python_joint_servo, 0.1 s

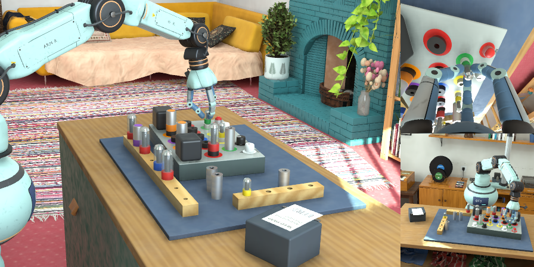R joints -20 57 50 -10 61 49, 673 213 108, 17 -7 -98, 89 -41 18, 15, tips 0 -15 145, 13 8 146, -14 8 146. Torso joints 311. Base. Camera -72 -1504 646, 37 88 -31, 92 -38 1
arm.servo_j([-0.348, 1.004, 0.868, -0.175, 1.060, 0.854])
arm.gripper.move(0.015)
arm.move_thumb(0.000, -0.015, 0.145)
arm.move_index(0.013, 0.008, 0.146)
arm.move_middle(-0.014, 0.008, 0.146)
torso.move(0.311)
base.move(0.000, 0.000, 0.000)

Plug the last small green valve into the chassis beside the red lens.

arm.servo_j([-0.348, 1.006, 0.867, -0.174, 1.058, 0.854])
arm.gripper.move(0.000)
arm.move_thumb(0.000, 0.005, 0.133)
arm.move_index(-0.015, -0.007, 0.126)
arm.move_middle(0.014, -0.007, 0.126)
